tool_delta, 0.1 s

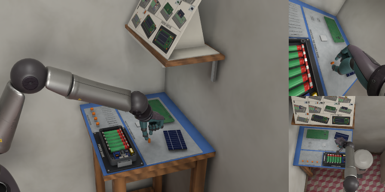R 20 730 1067, 2 100 3, 47 -4 88, 9, tips 15 30 124, 15 65 126, 7 43 74, -10 40 66, -22 39 60. Base. Camera 771, 0 47 89, 100 0 0

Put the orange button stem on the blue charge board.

R500504507499501497501t500500500i500500500m500500500r500500500l500500499
